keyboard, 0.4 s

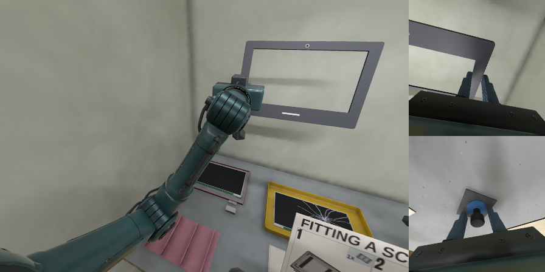R 707 567 153, 24 96 -18, 59 0 81, 46. L 110 118 437, 33 4 94, -94 0 33, 22. Base. Camera 590, 0 55 84, 100 0 0

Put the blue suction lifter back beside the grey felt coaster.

R> a1 r12 w1 L> a7 f17 w4 k2 j1 x9
